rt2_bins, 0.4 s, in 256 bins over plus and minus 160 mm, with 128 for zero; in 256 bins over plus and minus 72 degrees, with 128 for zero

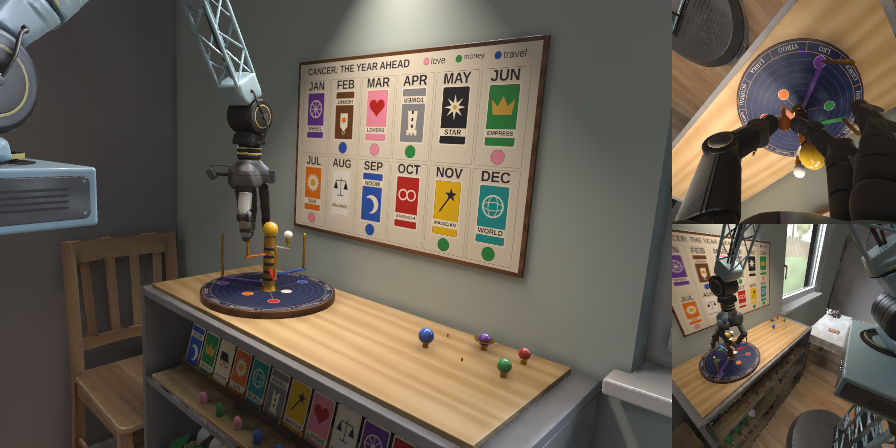R 673 107 1072, 0 0 -100, 81 58 0, 13, tips 0 -19 175, 30 95 176, 0 17 177, -30 95 176. Camera -181 -782 1301, 80 58 -16, 59 -80 5

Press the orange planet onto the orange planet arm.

0 128 128 124 128 128 128 255 128 128 128 128 128 128 128 128 128 128 128 128
